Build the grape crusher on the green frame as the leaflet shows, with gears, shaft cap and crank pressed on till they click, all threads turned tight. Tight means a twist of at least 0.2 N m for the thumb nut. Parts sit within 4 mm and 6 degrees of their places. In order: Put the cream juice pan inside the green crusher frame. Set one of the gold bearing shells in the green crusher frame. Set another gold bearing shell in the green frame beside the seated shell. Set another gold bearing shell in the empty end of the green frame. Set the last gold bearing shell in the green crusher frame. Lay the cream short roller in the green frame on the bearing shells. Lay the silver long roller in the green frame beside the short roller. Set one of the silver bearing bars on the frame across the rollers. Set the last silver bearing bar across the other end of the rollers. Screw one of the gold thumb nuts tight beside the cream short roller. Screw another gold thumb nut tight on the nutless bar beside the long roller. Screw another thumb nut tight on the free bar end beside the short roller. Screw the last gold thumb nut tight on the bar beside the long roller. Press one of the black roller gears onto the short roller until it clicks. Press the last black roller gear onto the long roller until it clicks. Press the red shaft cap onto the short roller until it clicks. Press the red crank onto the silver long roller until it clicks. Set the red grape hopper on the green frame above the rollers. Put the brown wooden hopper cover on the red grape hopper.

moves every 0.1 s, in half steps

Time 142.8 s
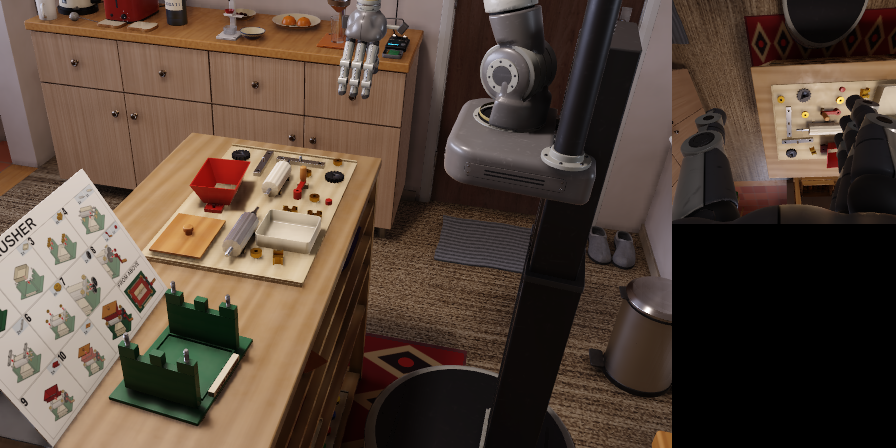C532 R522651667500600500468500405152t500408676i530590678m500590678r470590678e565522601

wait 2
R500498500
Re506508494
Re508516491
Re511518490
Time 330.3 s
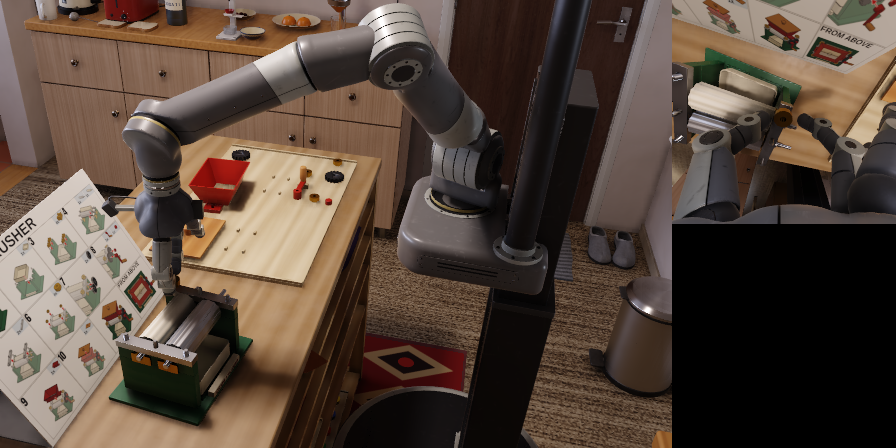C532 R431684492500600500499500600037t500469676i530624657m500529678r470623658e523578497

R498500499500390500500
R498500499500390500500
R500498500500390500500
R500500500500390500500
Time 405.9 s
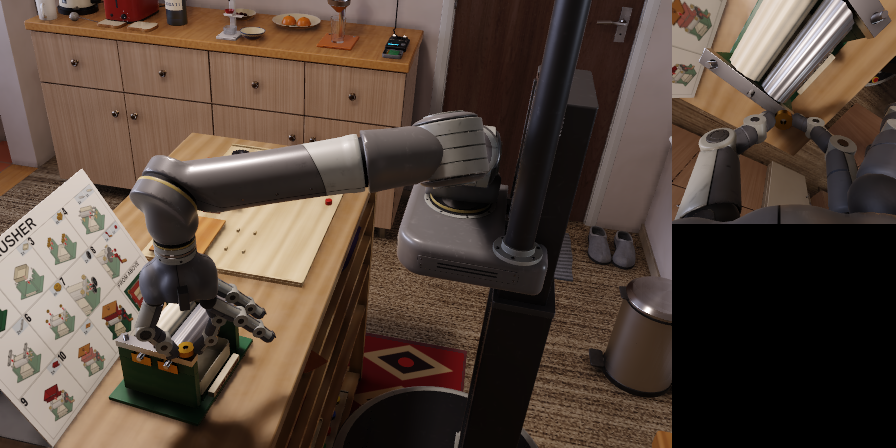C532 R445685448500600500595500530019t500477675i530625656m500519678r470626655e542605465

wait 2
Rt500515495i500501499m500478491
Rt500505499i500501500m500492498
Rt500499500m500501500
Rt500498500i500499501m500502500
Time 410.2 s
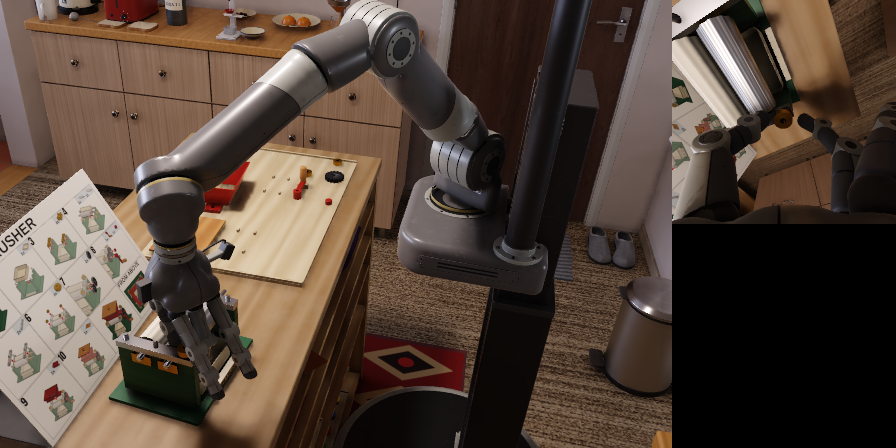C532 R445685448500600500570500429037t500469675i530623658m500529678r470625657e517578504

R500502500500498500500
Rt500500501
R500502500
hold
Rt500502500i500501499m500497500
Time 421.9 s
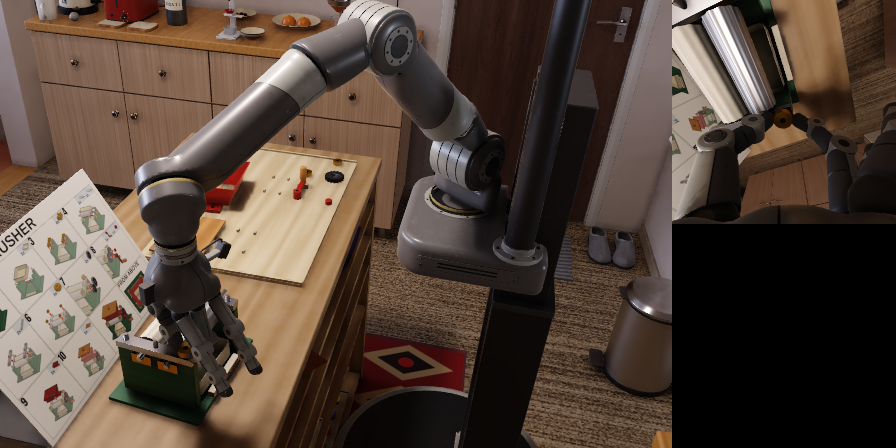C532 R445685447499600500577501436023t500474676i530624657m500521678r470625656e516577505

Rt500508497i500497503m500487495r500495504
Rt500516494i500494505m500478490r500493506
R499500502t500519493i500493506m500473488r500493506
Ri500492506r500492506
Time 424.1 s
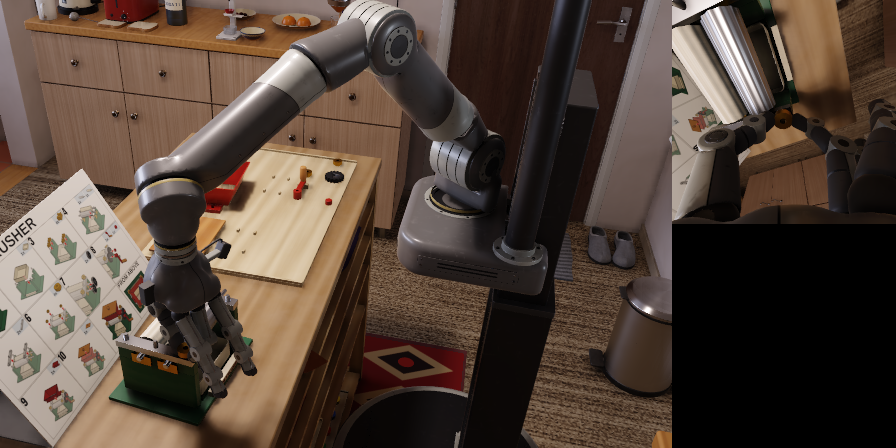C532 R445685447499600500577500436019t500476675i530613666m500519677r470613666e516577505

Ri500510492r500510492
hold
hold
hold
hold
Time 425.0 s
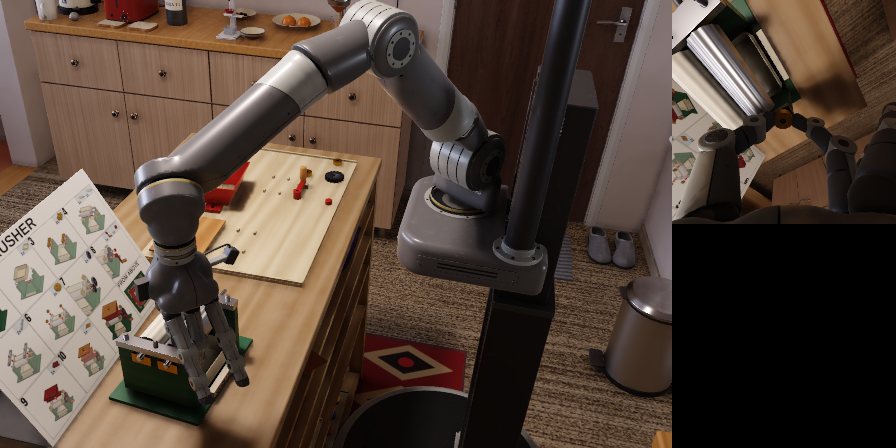C532 R445685447500600500553500415019t500477675i530624657m500519677r470625656e517578504

R500496500500600500500
R500496500500604500500
R500496500500606500500
R500496500500606500500e521504473
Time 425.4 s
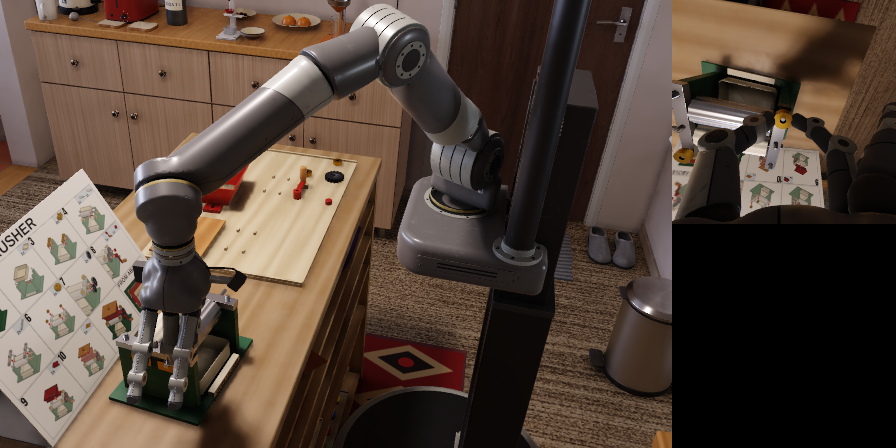C532 R445685447500600500475500403019t500476675i530624657m500519677r470625656e521578498

R500498500500606500500
R500498500500606500500
R500496500500606500500
R500496500499606502500e523508472
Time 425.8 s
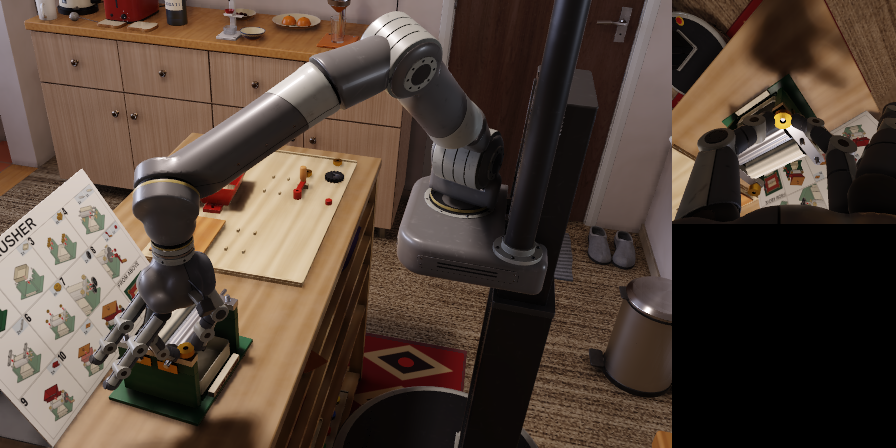C532 R445685448500600500417501444019t500476675i530624657m500519677r470625656e525580493

R500498500499608502500
R500498500500610500500
R500498500500612500500
R500496500500612500500
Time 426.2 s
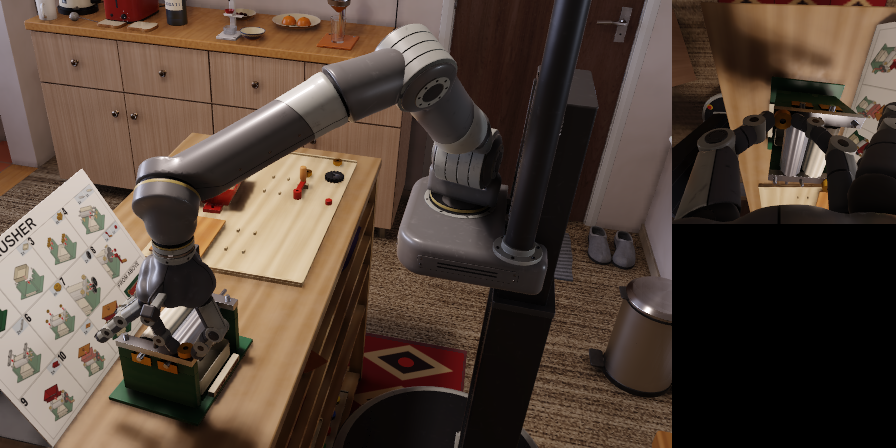C532 R445685448500600500407500536019t500476675i530624657m500519677r470625656e529583486

R500496500500610500500e523522465
R500498500500610500500
R502498501500610500500
R500498500500612500500
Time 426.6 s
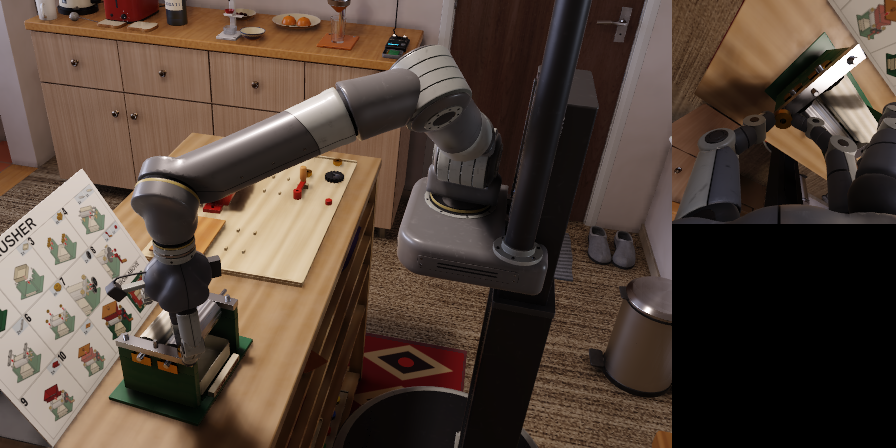C532 R445685448500600500467500594019t500477675i530624657m500519678r470625656e534588479

R500498500500612500500
R500498500500610500500e521534464
R500498500500610500500
R500498500500612500500
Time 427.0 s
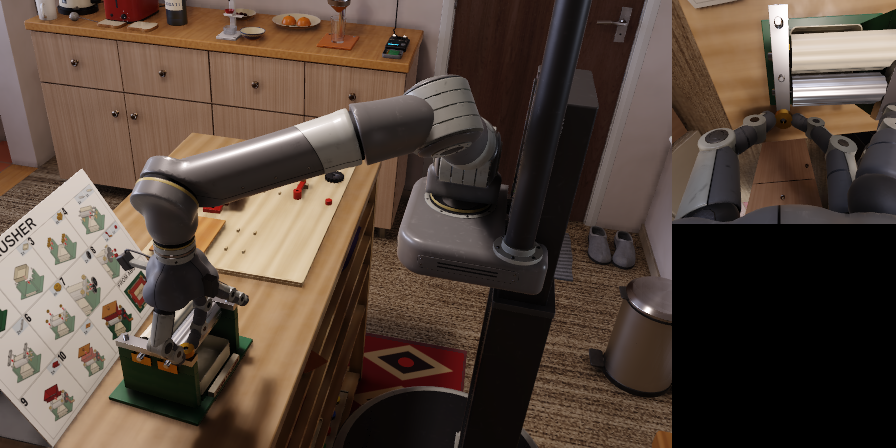C532 R445685448500600500550500587019t500477675i530624657m500519678r470625656e539595471

R500498500500612500500
R500498500500598500500
R500498500500580500500e512538477
R500498500500552500500
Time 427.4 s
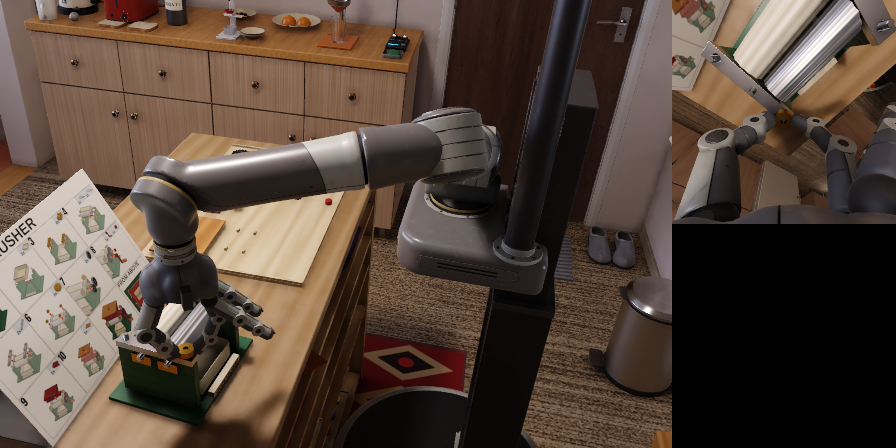C532 R445685448500600500594500534019t500477675i530624657m500519678r470625656e542604465

R499496502500520500500
hold
hold
Rt500512496i500501499m500481493r500502498
Rt500503499m500494498r500501500
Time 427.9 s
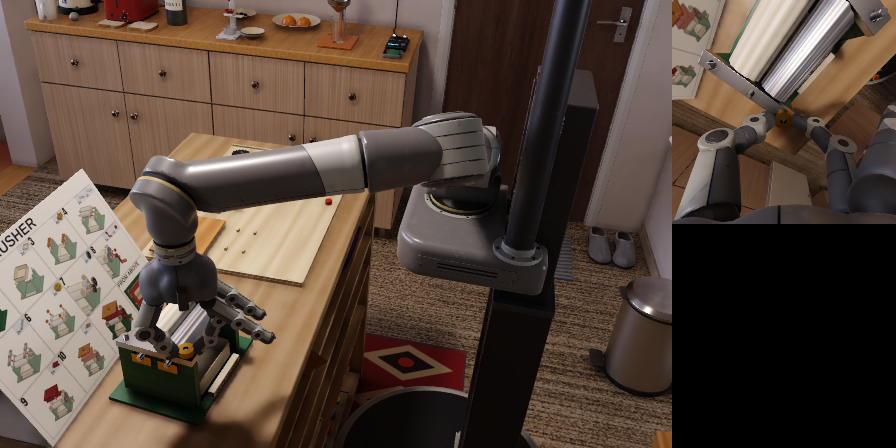C532 R445685448500600500595500530020t500477675i530625657m500519678r470626656e542605465

Rt500499500i500499500m500501500
R502498501t500498500i500499501m500502500
Rt500497500m500502500
Rt500496500m500504500
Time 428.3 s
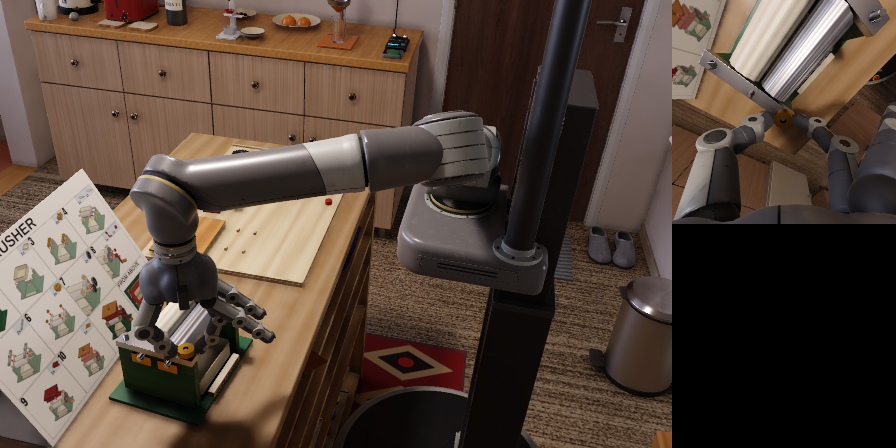C532 R445685448500600500595500531025t500474675i530625657m500522678r470626656e542605465

Rt500493500m500507500r500499501
Rt500495500
Rt500498500
Ri500500499
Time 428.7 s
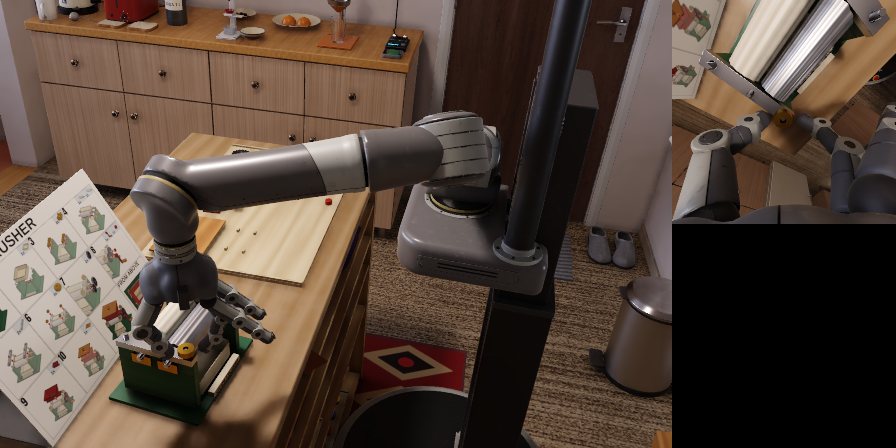C532 R445685448500600500595500531036t500469675i530624658m500529678r470625657e542605465

hold
Ri500501499
R500498500500494500500
R499496502500470500500
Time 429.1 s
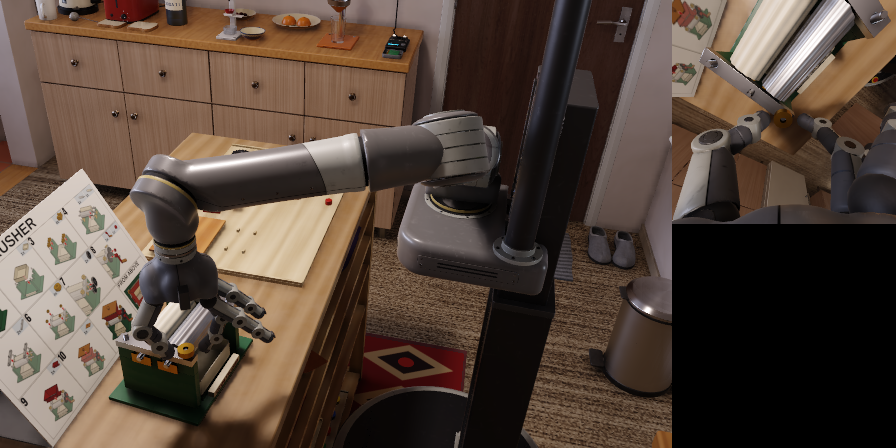C532 R445685448500600500593500536036t500469675i530625656m500529678r470625657e542604465

R499496502500442500500
R499496502500418500500
R499496502500400500500
R500496500500394500500
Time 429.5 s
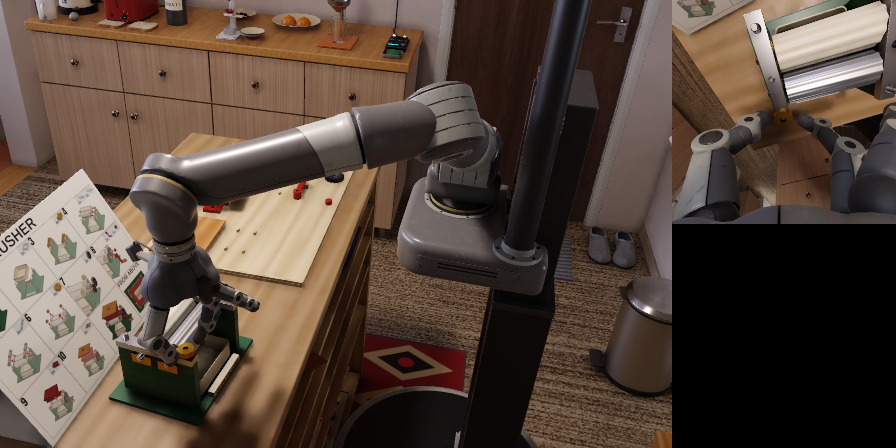C532 R445684448500600500551500586036t500469675i530625657m500529678r470625657e539597470

R498498499500394500500
R498498499500394500500e485470529
R499498502500394500500
R499500502500394500500
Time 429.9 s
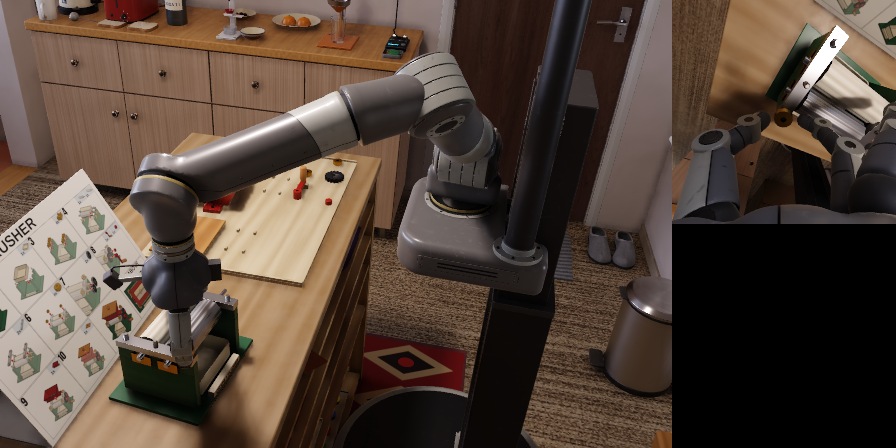C532 R445684448500600500471500596036t500469675i530625657m500529678r470625657e536589477

R500500500500394500500
R500498500500394500500
R500498500500394500500e484480528
R500498500500394500500
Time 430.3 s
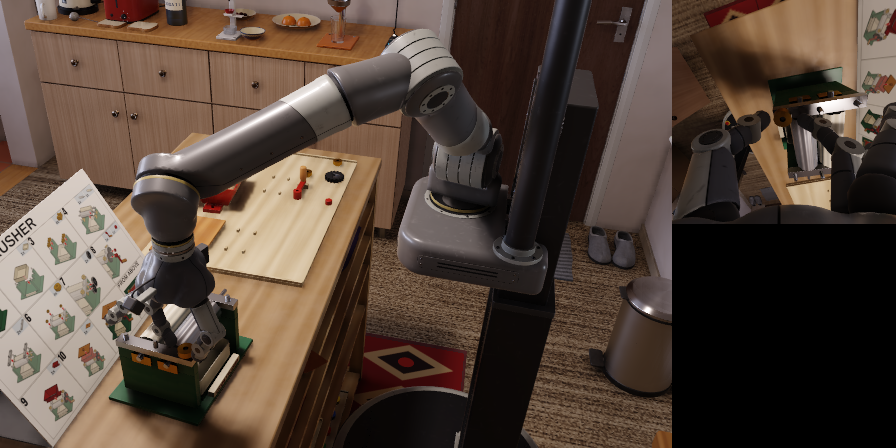C532 R445684448500600501410499543036t500469675i530625657m500529678r470625657e531584484

R501500498500394500500
R498500499500394500500
R500500500500394500500
R500498500500394500500e483490525
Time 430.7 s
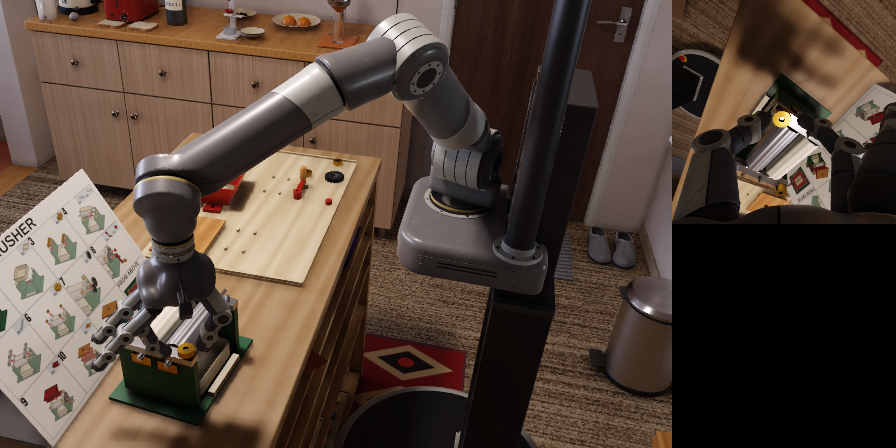C532 R444684447499600500408499462036t500469675i530625657m500529678r470625657e527580491

R502500501501394498500
R501500498501394498500
R500502500500398500500
R500504500500414500500
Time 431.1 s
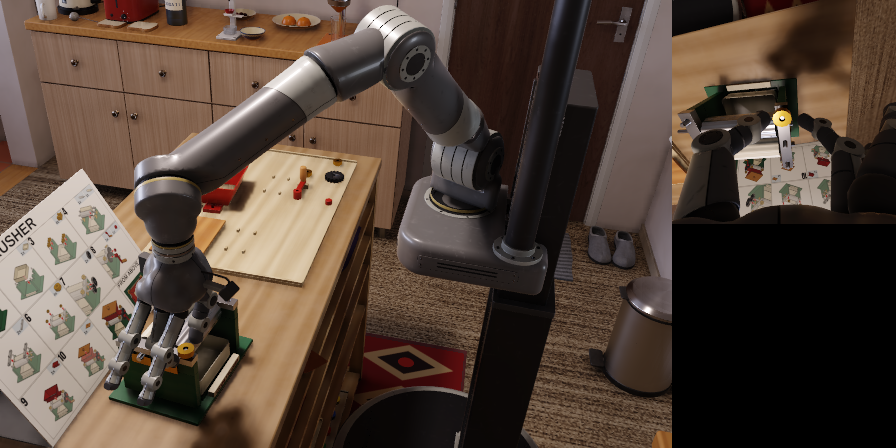C532 R445685447499600500463500407036t500469675i530625657m500529678r470625657e522579497

R502506501500436500500e490500508
R500506500500466500500
R500502500
hold
hold
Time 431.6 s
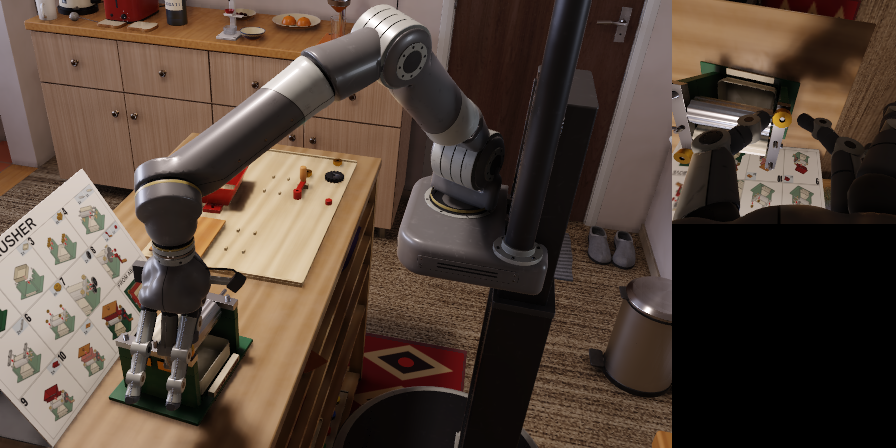C532 R445685447500600500484500401036t500469675i530625657m500529678r470625657e521579498

R502498501t500504501m500494500
R503496502
Rt500504500m500494499
Rt500506500m500494500
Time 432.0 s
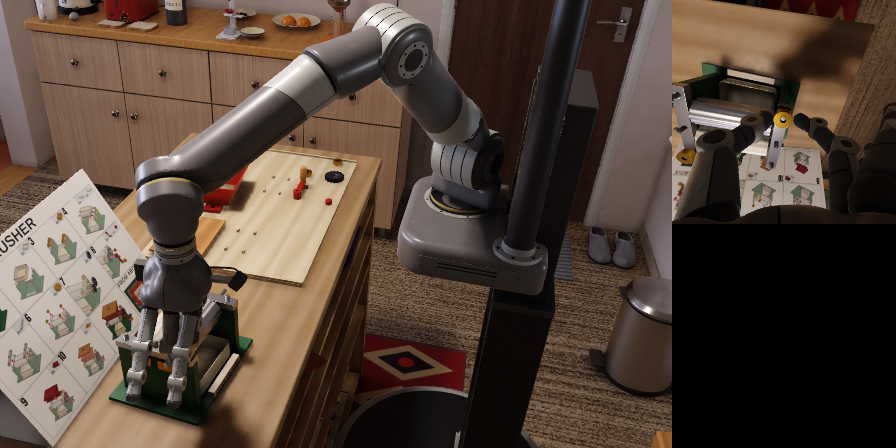C532 R445685447500600500484500401028t500472676i530625657m500523678r470625657e521578498

Rt500506500m500495500
Rt500501500m500499500
Rt500507497i500497503m500490496r500498502
Rt500514495i500493506m500479491r500495505
Rt500519492i500493506m500471487r500492506
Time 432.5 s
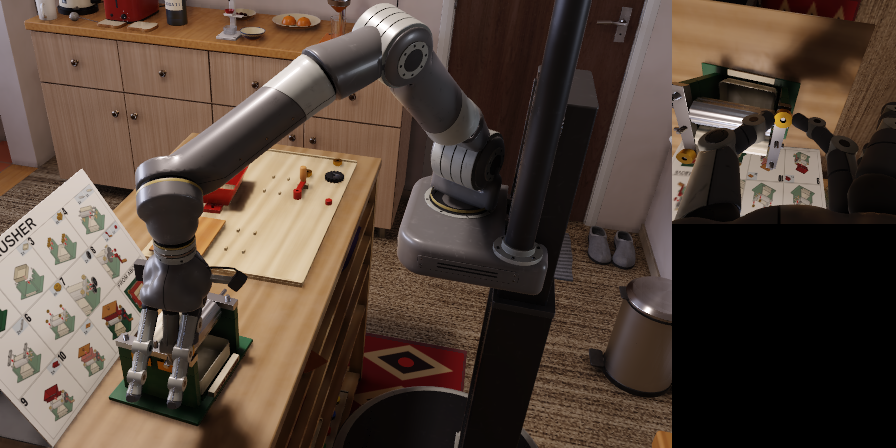C532 R445685447500600500483500401022t500475676i530622659m500520678r470623659e521578498

Ri500492506r500492507
Rt500519492i500492506r500492506
Rt500519493i500492506r500492506
Ri500508493r500507494
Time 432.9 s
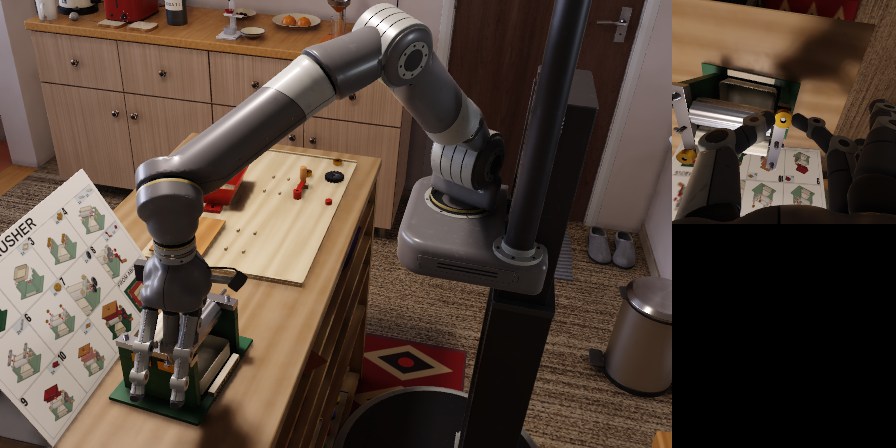C532 R445685447500600500483500401021t500476675i530614666m500520678r470614666e521578498

Ri500510492r500509493
Ri500510492r500509493
Ri500507494r500508493
hold
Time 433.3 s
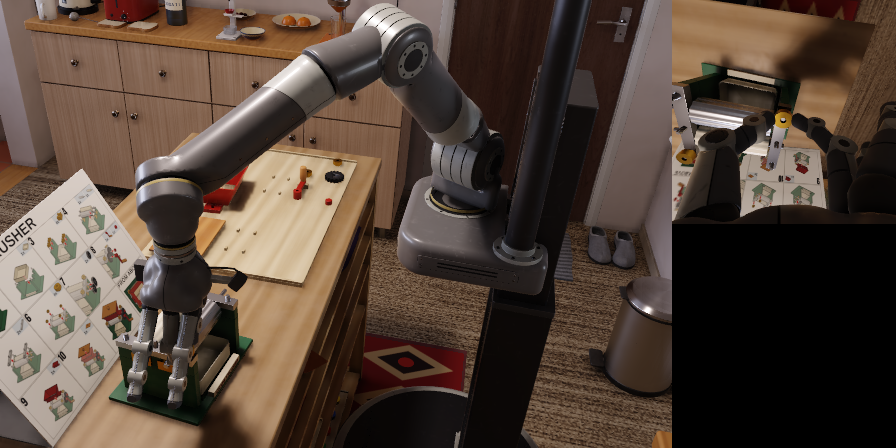C532 R445685447500600500483500401021t500476675i530622659m500520678r470622660e521578498

hold
hold
hold
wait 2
R500498500500528500500
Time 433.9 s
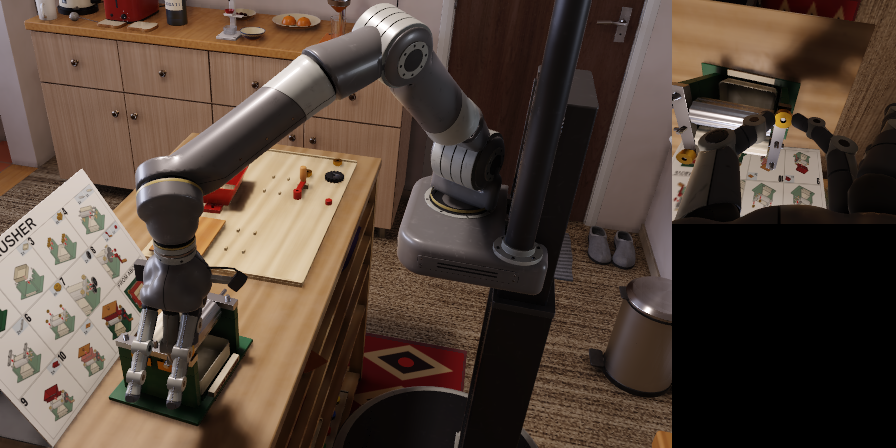C532 R445685447500600500483500401021t500476675i530626656m500520678r470626655e521578498

R500498500500558500500
R498498499500584500500
R498498499500602500500
R500500500500606500500e520510470
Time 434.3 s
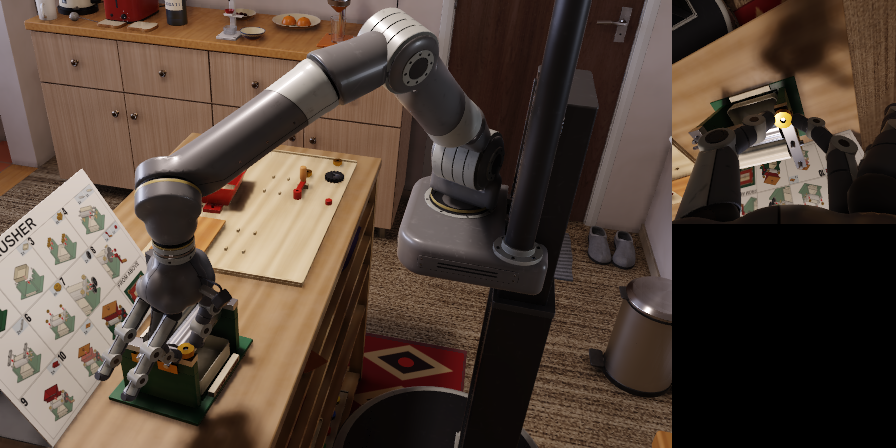C532 R445685447500600500438500422021t500476676i530626656m500520678r470626655e524579494

R498500499500608500500
R498498499499610502500
R499498502499610502500
R499498502500608500500e520516470
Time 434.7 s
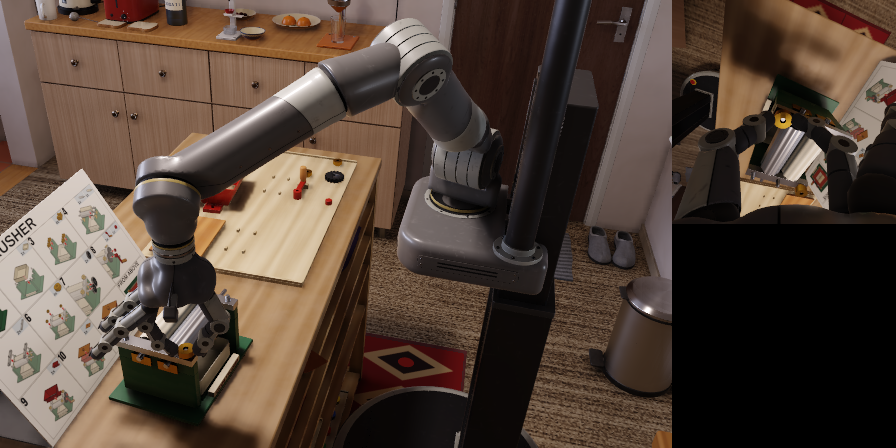C532 R445685448500600500400500505021t500476676i530626656m500520678r470626655e528582488

R498500499500608500500
R500500500500608500500
R499498502499608502500
R499498502500608500500e520524466
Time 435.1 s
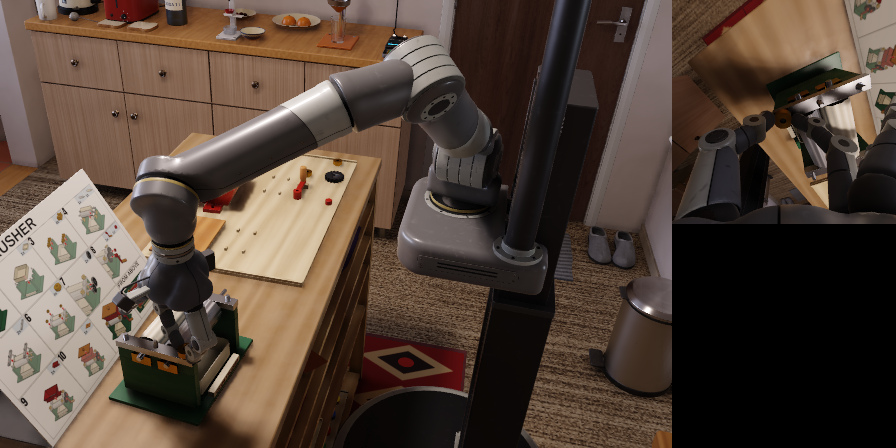C532 R445685448500600500438500578021t500476676i530626656m500520678r470626655e533586481

R499498502500608500500
R500500500500608500500
R500500500500608500500
R499500502500608500500e519538465
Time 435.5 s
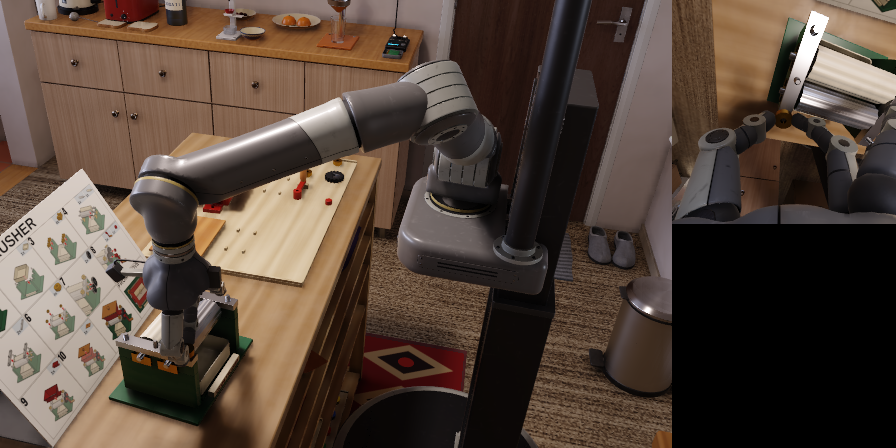C532 R445685448500600500517500599021t500476676i530626656m500520678r470626655e537592474

R499498502500608500500
R499498502500608500500
R500500500500606500500
R503500499500590500500
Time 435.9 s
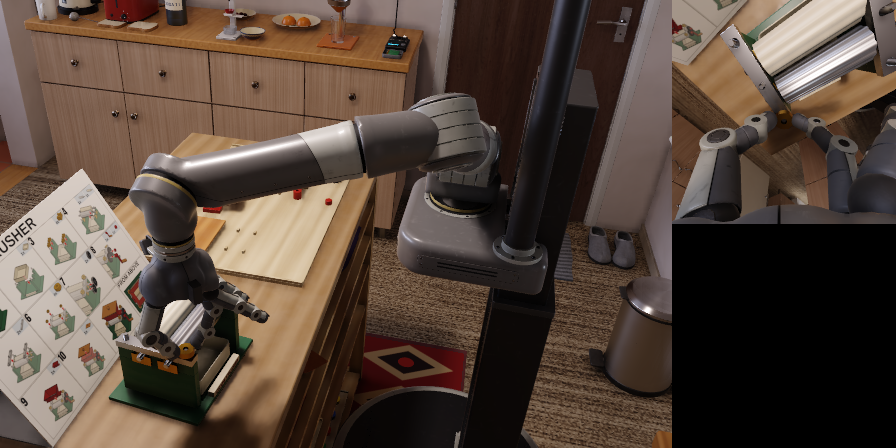C532 R445685448500600500579500562019t500479675i530626656m500520678r470626655e541601467

R503500499500570500500
R500502500501538498500
hold
hold
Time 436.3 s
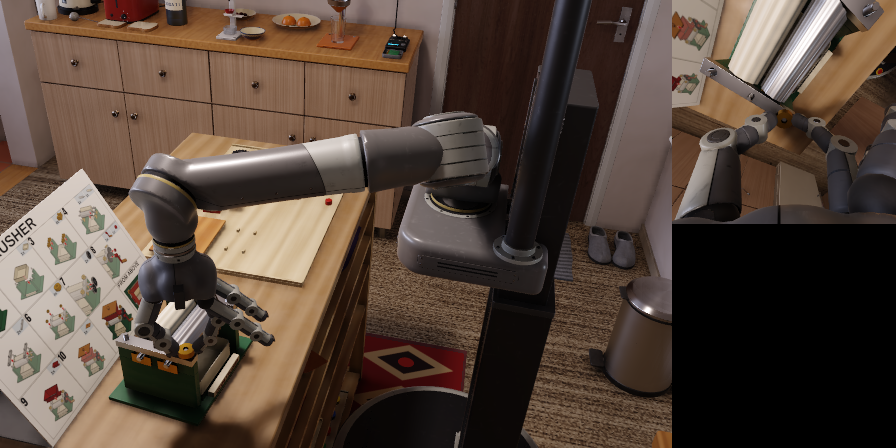C532 R445685448500600500597500523018t500479675i530626656m500520678r470626655e542605465

R500502500500500500500t500512495m500478491
Rt500504499m500492498
Rt500499500m500501500
Rt500498500m500502500
Rt500497500m500503500
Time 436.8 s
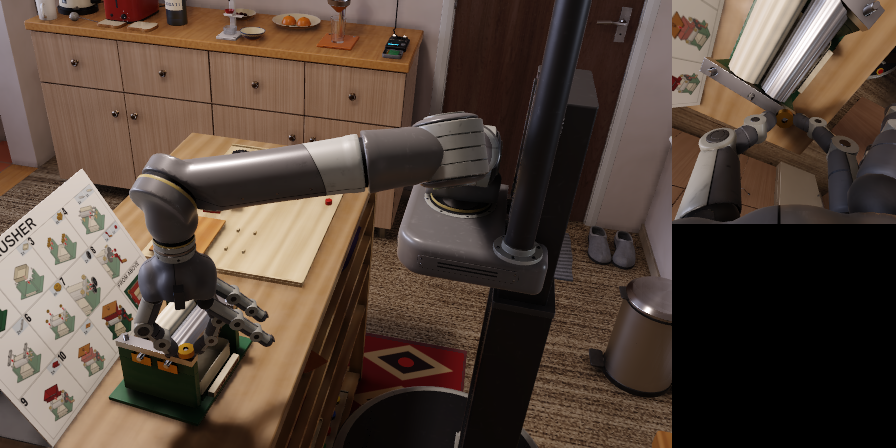C532 R445685448499600500597501523022t500477675i530626656m500523679r470626655e542605465

Rt500496500m500503500
Rt500492500m500506499r500499501
Ri500499501
Rm500503500
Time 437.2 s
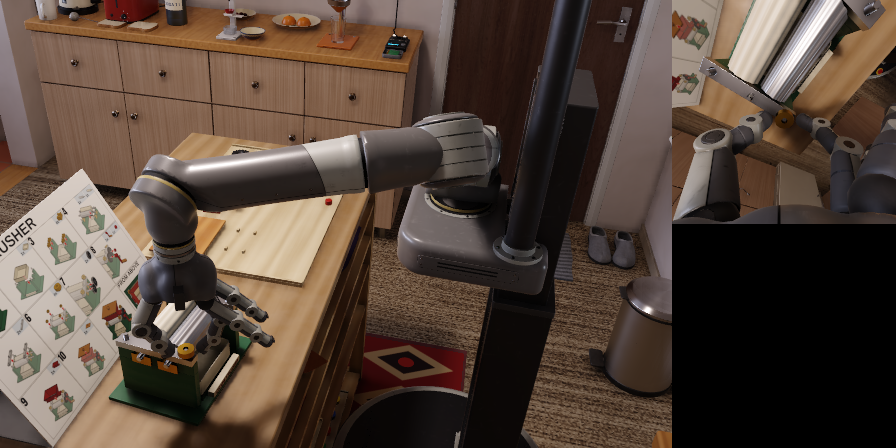C532 R445685448500600500597500523032t500472675i530626656m500527678r470626656e542605464

Rr500499501
hold
R502498501t500500501
R502498501500496500500
R500496500500472500500
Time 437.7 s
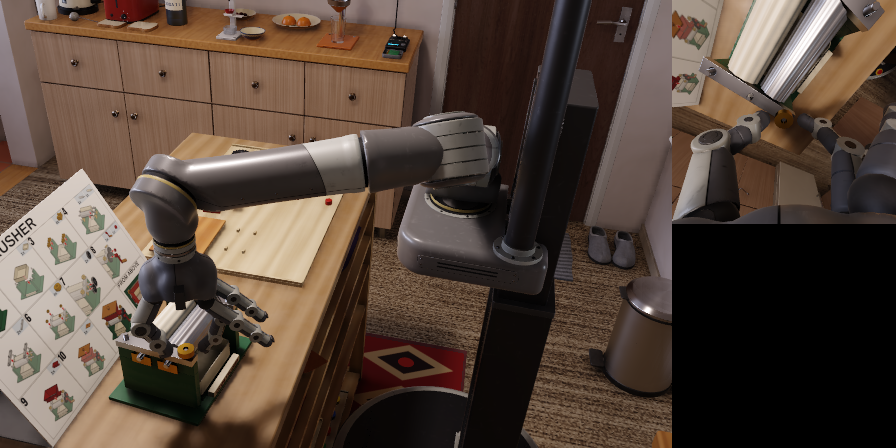C532 R445685448500600500597500525037t500469676i530625657m500529678r470625657e542605465

R500496500500446500500
R499496502500422500500e491470520
R499496502500404500500
R500496500500396500500
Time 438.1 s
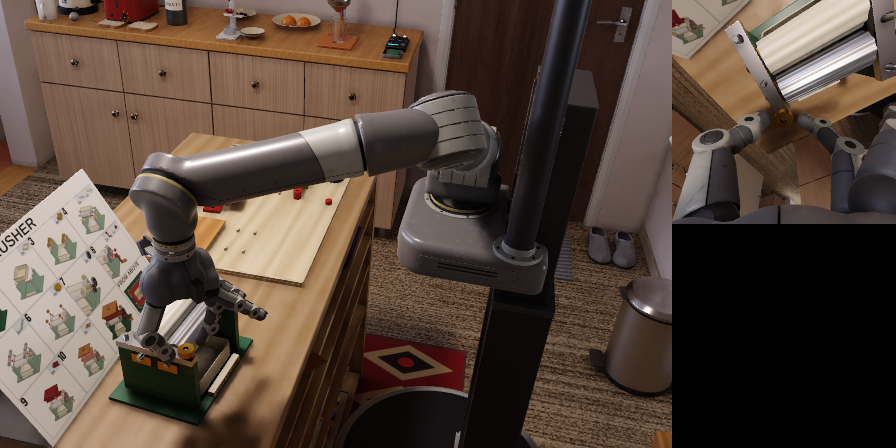C532 R445684448500600500568500573037t500469676i530625657m500529678r470625657e540598469

R500498500500396500500
R500500500500396500500
R500500500500396500500e484472528
R500498500500398500500
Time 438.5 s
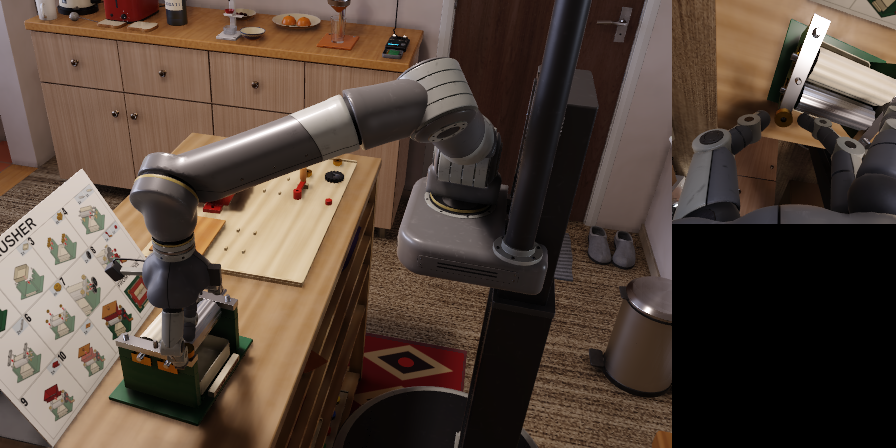C532 R445684448500600500493500600037t500469676i530625657m500529678r470625657e536590476

R500498500500396500500
R500498500500396500500
R500500500500396500500
R500500500500396500500
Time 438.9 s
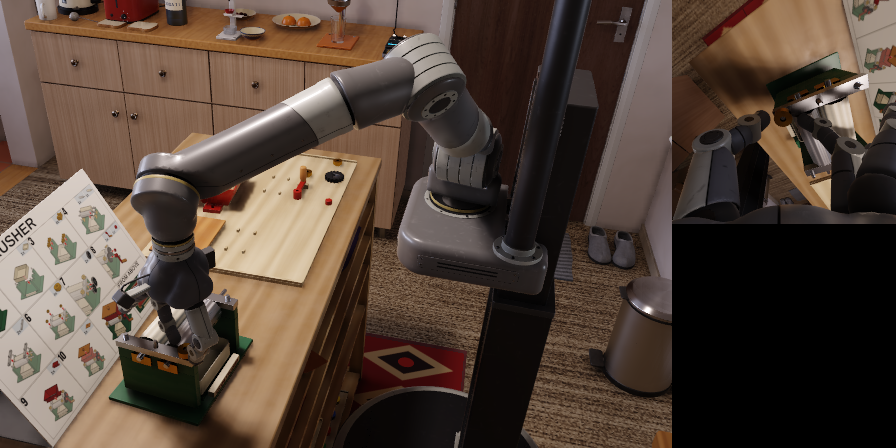C532 R445684448500600500423500564037t500469676i530625657m500529678r470625657e532584483

R500498500500398500500e483486525
R498498499500398500500
R501500498500396500500
R500500500500396500500
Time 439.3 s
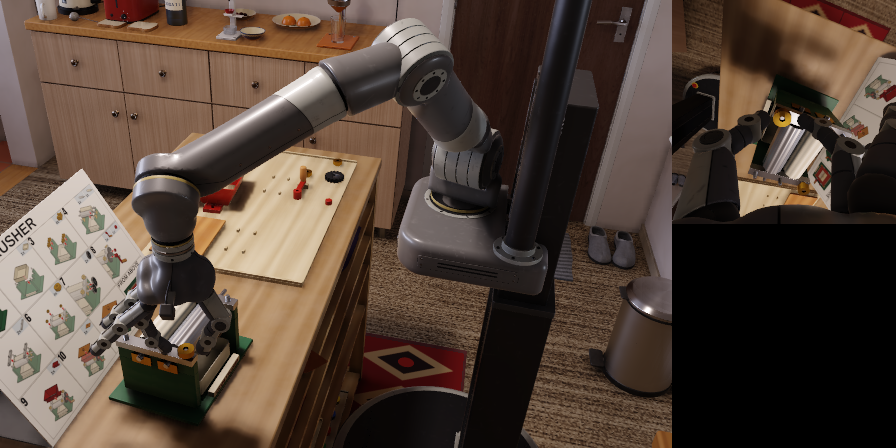C532 R445684447500600500401500488037t500469676i530625657m500529678r470625657e527581490

R500498500500396500500
R501500498500398500500
R501500498500398500500e486494520
R502500501500396500500
